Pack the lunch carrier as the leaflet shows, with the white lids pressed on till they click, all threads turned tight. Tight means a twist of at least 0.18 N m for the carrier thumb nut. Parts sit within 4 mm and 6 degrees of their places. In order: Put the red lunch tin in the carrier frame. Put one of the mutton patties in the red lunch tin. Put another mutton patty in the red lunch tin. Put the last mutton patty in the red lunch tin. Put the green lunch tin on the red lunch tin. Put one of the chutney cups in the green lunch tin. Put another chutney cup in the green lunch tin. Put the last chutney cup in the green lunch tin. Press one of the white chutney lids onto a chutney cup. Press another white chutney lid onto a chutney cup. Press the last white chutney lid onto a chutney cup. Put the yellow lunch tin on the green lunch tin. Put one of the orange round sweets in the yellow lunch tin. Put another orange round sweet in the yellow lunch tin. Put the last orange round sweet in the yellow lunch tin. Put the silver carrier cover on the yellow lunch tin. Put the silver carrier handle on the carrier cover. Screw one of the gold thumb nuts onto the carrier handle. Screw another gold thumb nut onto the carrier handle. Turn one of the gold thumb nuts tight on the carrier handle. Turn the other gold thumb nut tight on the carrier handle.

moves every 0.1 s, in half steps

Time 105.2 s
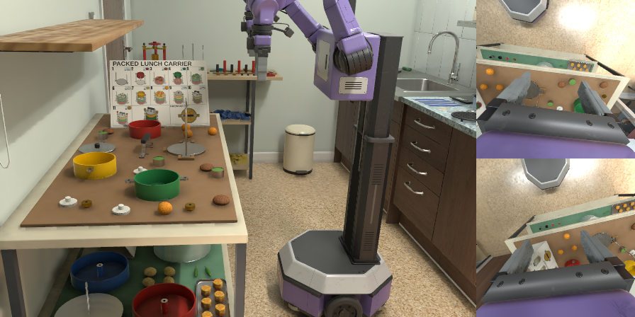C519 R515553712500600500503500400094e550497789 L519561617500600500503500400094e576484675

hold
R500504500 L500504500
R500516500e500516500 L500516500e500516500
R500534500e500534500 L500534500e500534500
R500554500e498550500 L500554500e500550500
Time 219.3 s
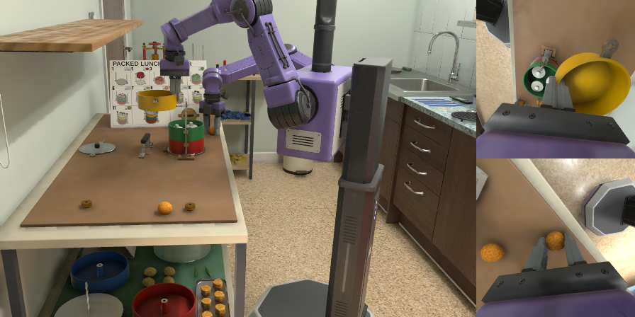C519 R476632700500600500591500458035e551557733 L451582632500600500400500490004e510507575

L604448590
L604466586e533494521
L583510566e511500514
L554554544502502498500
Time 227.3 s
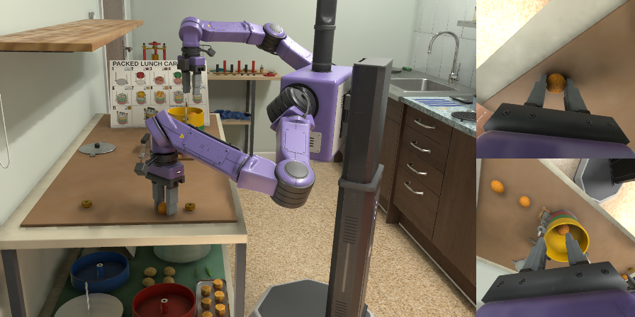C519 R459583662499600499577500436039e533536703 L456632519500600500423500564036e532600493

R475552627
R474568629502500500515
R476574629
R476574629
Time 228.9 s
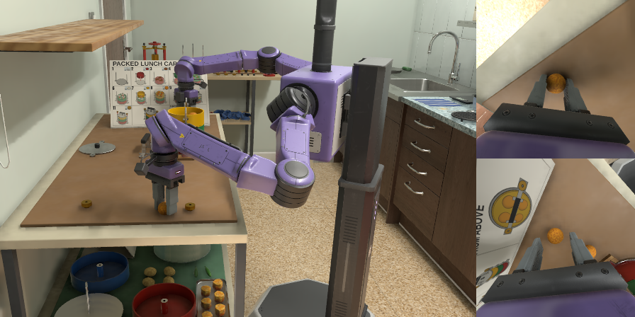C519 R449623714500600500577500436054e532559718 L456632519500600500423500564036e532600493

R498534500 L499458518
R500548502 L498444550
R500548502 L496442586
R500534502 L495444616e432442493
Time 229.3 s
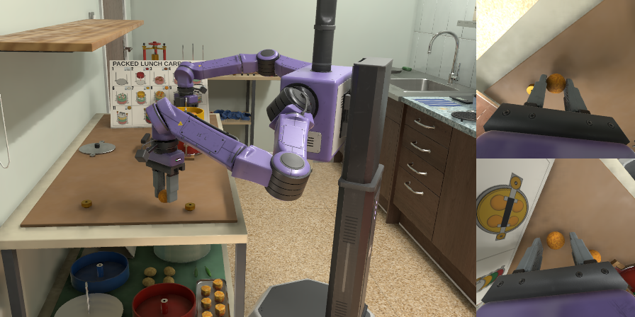C519 R449629714500600500577500436054e532562718 L455624525500600500423500564036e528594491

R500518500500500500480 L496442632e414434502
L496442636e408432508
R500500500 L496442640
L496442640
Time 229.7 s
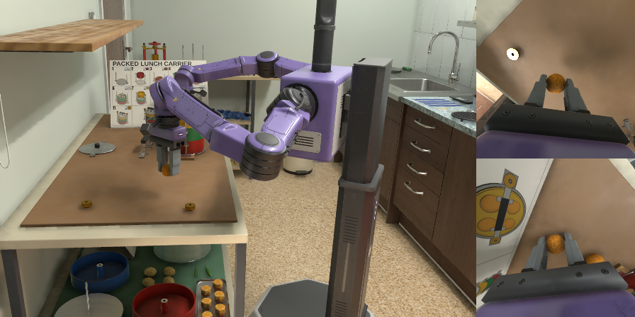C519 R449632714500600500577500436035e532563718 L454614548500600500423500564036e513582492

L496442640
L496442640
L496442640
L496440640
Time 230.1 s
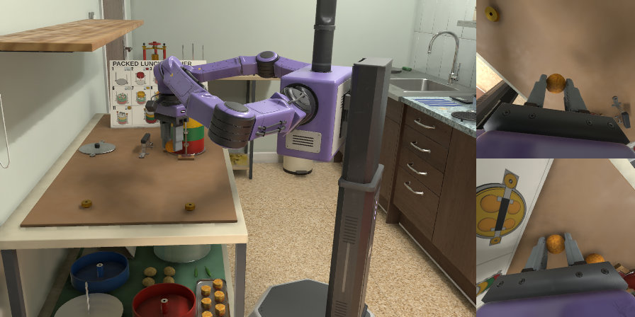C519 R449632714500600500577500436035e532563718 L454606569500600499423501564036e495566501

L496440642
L496440640
L494440640
L494440640e447428616
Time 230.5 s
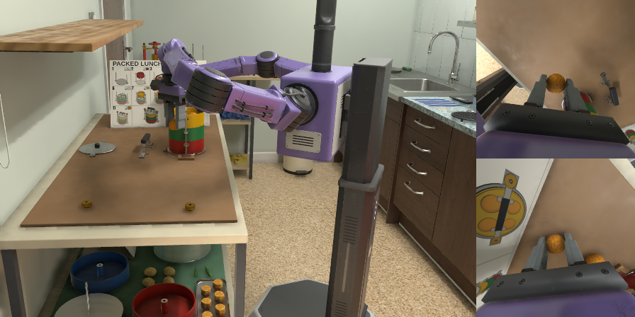C519 R449632714500600500577500436035e532563718 L453595595500600499423501564036e482550518

L494442642e455436624
L494446644e464446630
L492450644e474450633
L492462644e480462637
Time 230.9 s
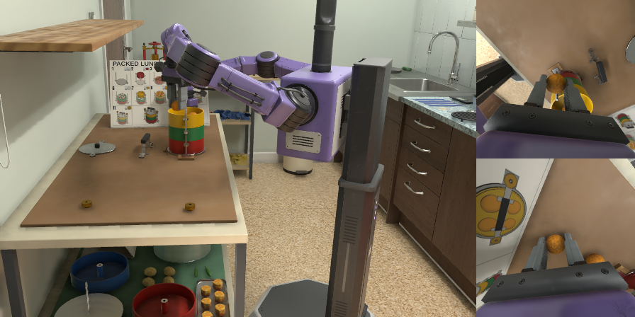C519 R449632714500600500577500436035e532563718 L452586620501600499423501564036e475540540

L490482641e486478633
L491534611e482508601
L491586572e477534561
L493610534e475548523
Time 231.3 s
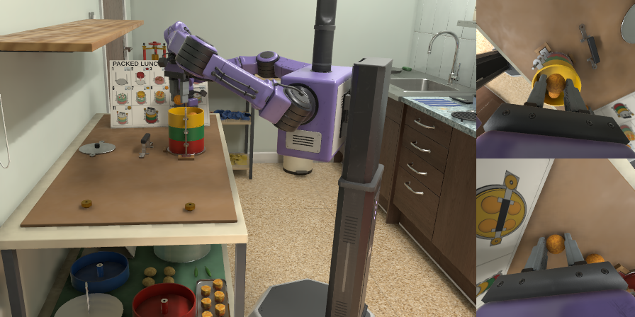C519 R449632714500600500577500436035e532563718 L451586639501600499423501564036e472539559

L494602510e478546503
L496576502
L498552500
L500528500
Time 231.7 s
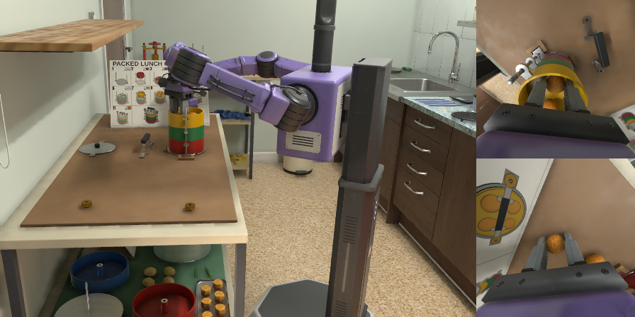C519 R449632714500600500577500436035e532563718 L451604641500600500423500564036e469545560

hold
hold
hold
hold
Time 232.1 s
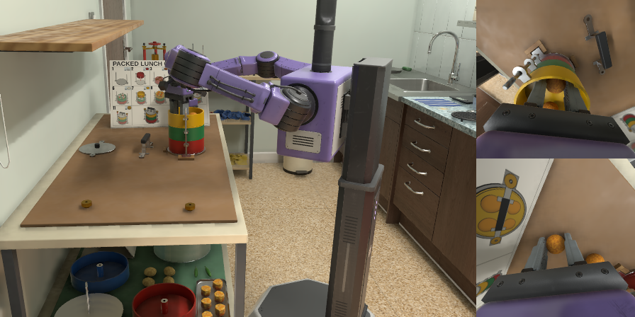C519 R449632714500600500577500436035e532563718 L451605641500600500423500564036e469546559

L500500500500500500504
hold
R500496500
R500474498500498500500
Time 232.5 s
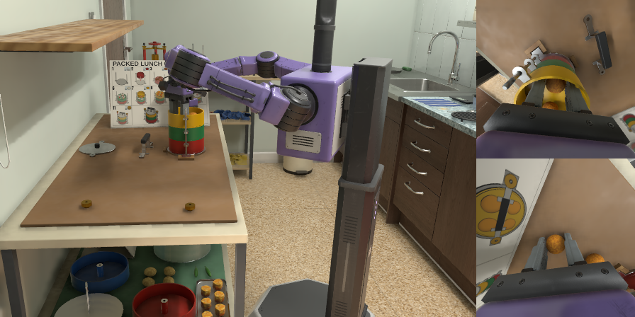C519 R449632714500600500577500436035e532563718 L451605641500600500423500564040e469546559

R502448490500494500500 L500496500
R507414466500476500500 L500476500
R513394439500458500500 L500448498
R518382417500440500500 L500408496
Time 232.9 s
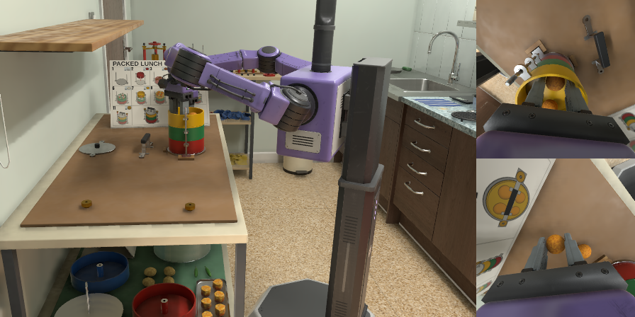C519 R449620710500600500584500445035e533557717 L450602641500600500423500564040e470544559

R520382405500432500500 L499380488e522454497
R520384399500426500500 L490378458500496500500
R520388397500426500500 L481398423500492500500
R519390393500424500500 L469446387500488500500
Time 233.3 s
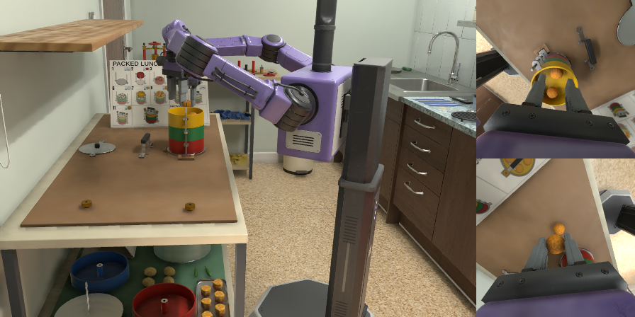C519 R452602696499600500598501478035e534545714 L450585638500600500422500563040e473537555

R521394387500424500500 L464490365500488500500e513514389
R523404381500422498500 L460526356500486498500e511536381
R523416375500422498500 L460540354498486498500e515548381
R524434367500420498500 L460544354498486498500e523550387
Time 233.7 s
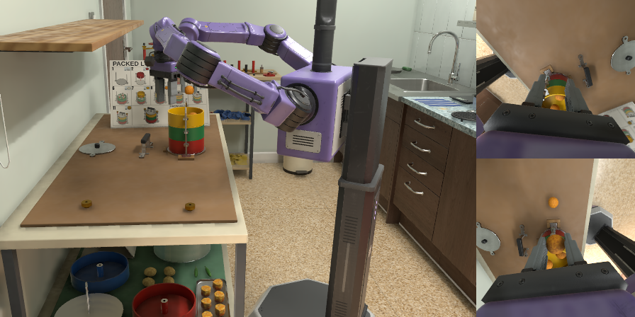C519 R456585676500600500597500523035e534536705 L444582616500600501418499557040e476541536

R526452361500422500500 L462544354498486500500e529554395
R528490363500426500500 L462544354498486500500e536558400
R526530371500434500500 L462544354498486500500
R518580403498452500500 L460544356498486500500
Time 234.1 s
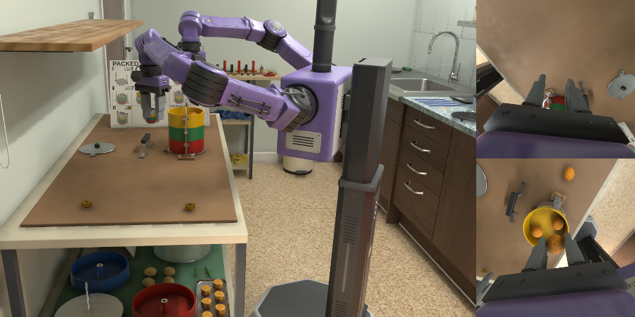C519 R461579650500600500574500567035e531533695 L436590588500600501413500549040e481550519

R509614440498470500500 L460544356498486500500
R503622474498486500500 L460546356498486500500
R502608492 L460544356498486500500
R500578500 L462544356498486500500
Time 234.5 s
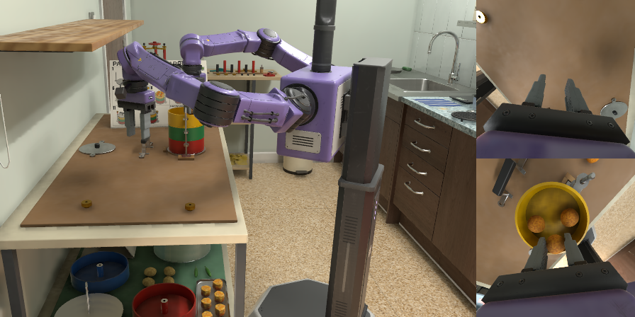C519 R462598642500600500564500577035e527541696 L429597564500600501409500542040e489560507

R502552500 L462544354498486500500
R502528500 L462544354498486500500
L460544354498486500500
L460544354498486500500
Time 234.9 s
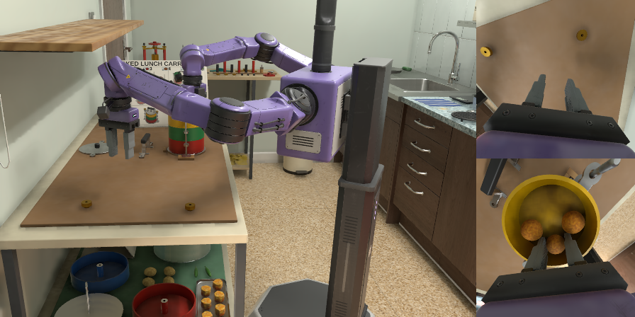C519 R462605642500600500564500577035e526544697 L423604539500600501406500534040e495567501

L462542358498488500500
L467536375498488500500
L474530399
L483518437498494502500
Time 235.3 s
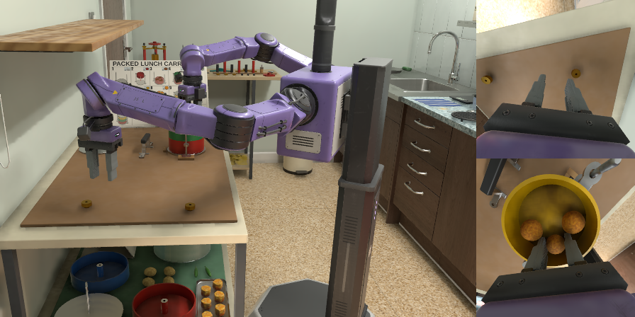C519 R462605642500600500564500577035e526544697 L417610519501600501404501528040e497569499

hold
hold
hold
L500500500
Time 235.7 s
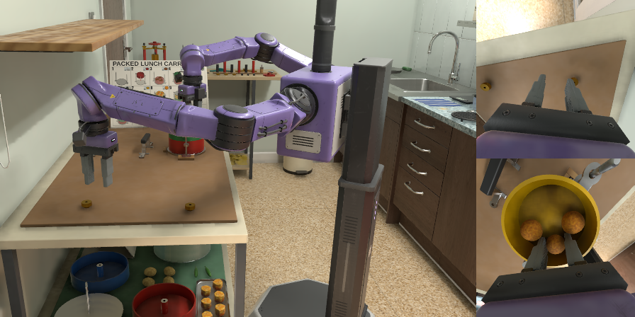C519 R462605642500600500564500577035e526544697 L416612514500600500404500527040e497570499

R500500500500500500504
hold
hold
hold
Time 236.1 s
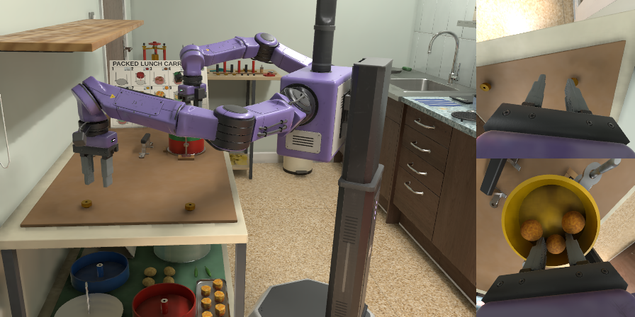C519 R462605642500600500564500577039e526544697 L416612513500600500404500527040e498570499

R500496502
R500478502
R500452502
R498414508
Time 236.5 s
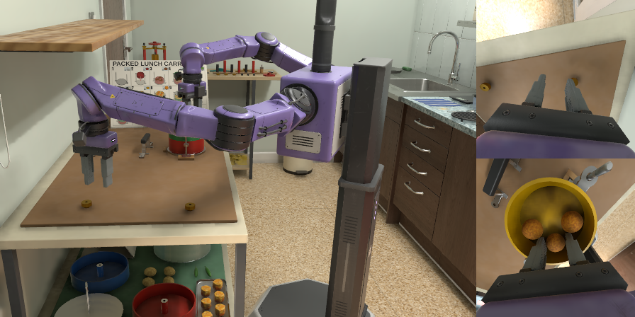C519 R462602643500600500564500577039e526543697 L416612514500600500404500527040e498570499

R497388522
R490384554
R486404589
R479438621
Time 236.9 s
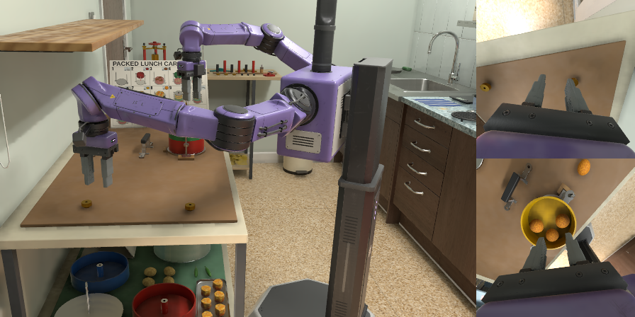C519 R461586648500600500564500577039e530535697 L416612513500600500404500527040e498570499

R474470641500500500515 L500500502
R472494649
R472512647
R476542631
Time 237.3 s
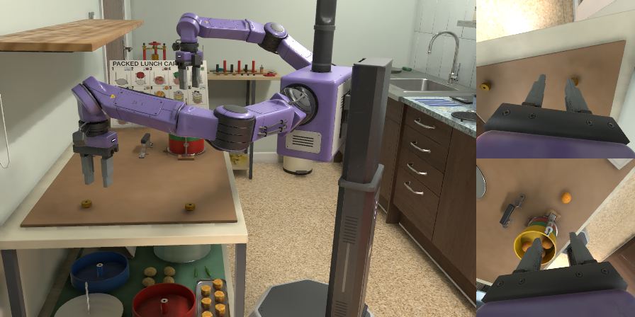C519 R456581674500600499564501577054e534535704 L416612514500600500404500527040e498570499

R481576611
R487612575
R492634542
R497646516
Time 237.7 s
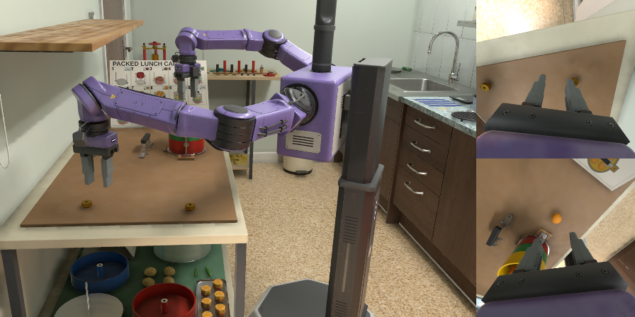C519 R453597689500600500564500577054e534543712 L416612514500600500404500527040e498570499

R500646504
R500628500
R500602498
R500560498
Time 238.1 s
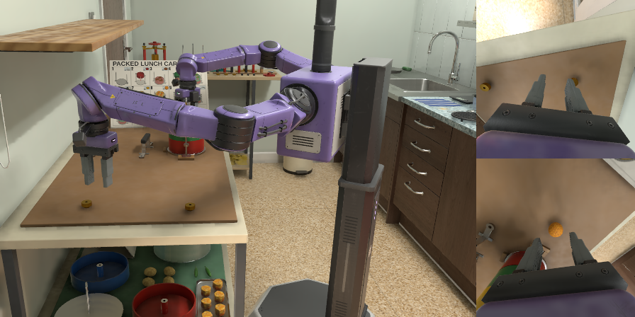C519 R453619690500600500564500577054e532554716 L416612514500600500404500527040e498570499

hold
hold
R502500500
hold
